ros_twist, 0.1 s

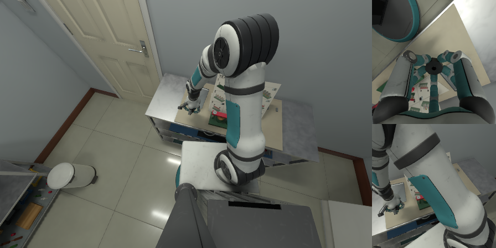R 454 175 149, 0 0 -100, 96 -28 0, 31, tips 0 -24 146, 24 -7 146, 14 19 145, -14 19 146, -23 -7 146. Base. Camera 1 192 919, 40 2 -92, 6 -100 0

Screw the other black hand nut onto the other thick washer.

twist: {linear: {x: -0.003, y: -0.047, z: 0.041}, angular: {x: 0.01, y: 0.00, z: 0.73}}
gripper: {position: 0.017}
thumb: {thumb_x: 0.000, thumb_y: 0.000, thumb_z: 0.000}
index: {index_x: 0.000, index_y: 0.000, index_z: 0.000}
middle: {middle_x: 0.000, middle_y: 0.000, middle_z: 0.000}
ring: {ring_x: 0.000, ring_y: 0.000, ring_z: 0.000}
little: {little_x: 0.000, little_y: 0.000, little_z: 0.000}
cmd_vel: {linear: {x: 0.000, y: 0.000}, angular: {z: 0.00}}
